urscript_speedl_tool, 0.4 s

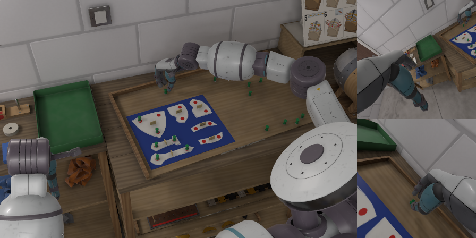R -41 1162 1311, -2 100 3, -69 -3 73, 23, tips 21 36 153, 34 79 155, 9 80 154. L -350 911 652, 0 100 0, 45 0 -89, 119, tips 21 14 152, 30 -130 154, 6 -130 154. Base. Camera 1221, 1 72 69, 100 -1 0

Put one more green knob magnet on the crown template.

speedl(in_tool([0.001, -0.002, 0.005, 0.01, 0.00, -0.01]), a=5) # right
rq_move(220) # right
set_thumb([0.002, 0.010, 0.000]) # right
set_index([0.000, -0.011, 0.000]) # right
set_middle([0.000, -0.009, 0.000]) # right
speedl(in_tool([0.000, 0.000, 0.000, 0.00, 0.00, 0.00]), a=5) # left
rq_move(0) # left
set_thumb([0.000, 0.000, 0.000]) # left
set_index([0.000, 0.000, 0.000]) # left
set_middle([0.000, 0.000, 0.000]) # left
set_base([0.000, 0.000, 0.000])
